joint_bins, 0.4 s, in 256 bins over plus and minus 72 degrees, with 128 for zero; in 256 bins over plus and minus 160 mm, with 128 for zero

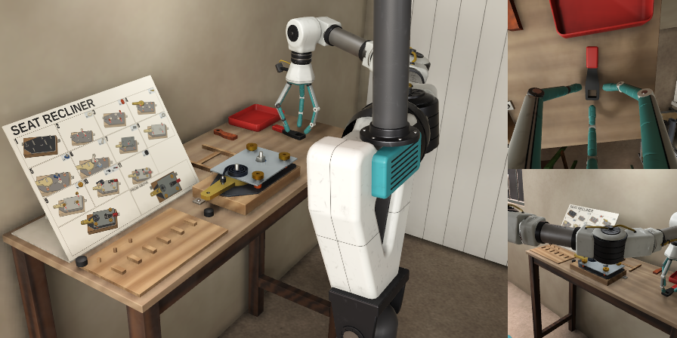R joints 86 71 -71 53 -99 97 -72, 551 -644 32, 0 1 -100, -60 -80 0, 50, tips 0 -31 199, 27 15 199, -27 15 200. Torso joints 278. Base. Camera -307 791 708, 52 -73 -44, -81 -58 1

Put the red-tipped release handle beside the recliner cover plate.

125 128 127 129 128 125 130 73 128 128 128 128 128 128 128 128 128 128 128 128 128
